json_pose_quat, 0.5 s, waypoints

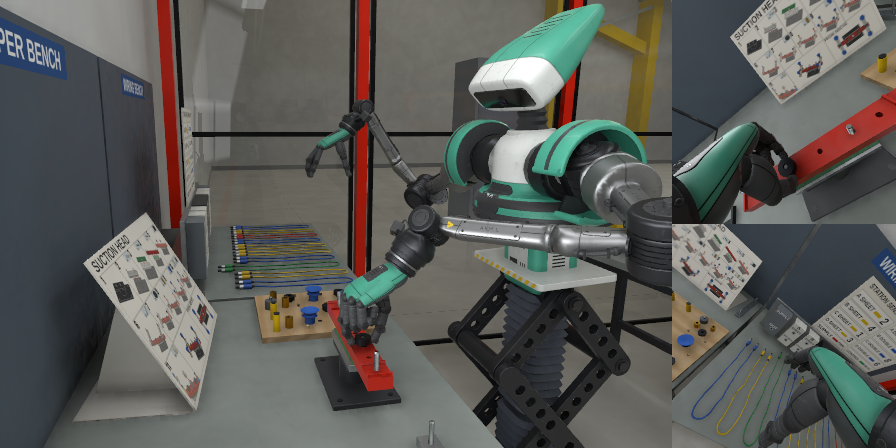R 377 -480 305, 0 0 -100, 100 0 0, 96, tips 15 -12 123, 21 106 124, 4 106 125, -13 107 122, -28 104 102. L 467 233 98, 1 0 -100, -100 -1 -1, 15, tips 16 -26 124, 15 -67 125, 7 -45 69, -10 -41 62, -22 -40 56. Base. Camera 687 1006 463, -21 -96 -20, -98 22 1
{"right": {"position": [0.377, -0.480, 0.305], "rotation": [0.003, 0.706, 0.709, 0.000], "gripper": 0.096, "thumb": [0.015, -0.012, 0.123], "index": [0.021, 0.106, 0.124], "middle": [0.004, 0.106, 0.125], "ring": [-0.013, 0.107, 0.122], "little": [-0.028, 0.104, 0.102]}, "left": {"position": [0.467, 0.233, 0.098], "rotation": [0.003, -0.710, 0.704, -0.007], "gripper": 0.015, "thumb": [0.016, -0.026, 0.124], "index": [0.015, -0.067, 0.125], "middle": [0.007, -0.045, 0.069], "ring": [-0.010, -0.041, 0.062], "little": [-0.022, -0.040, 0.056]}, "base": [0.000, 0.000, 0.000]}

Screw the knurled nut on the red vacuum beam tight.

{"right": {"position": [0.376, -0.480, 0.305]}, "left": {"gripper": 0.000, "thumb": [0.011, -0.040, 0.121], "index": [0.019, -0.052, 0.123], "middle": [0.006, -0.045, 0.069]}}
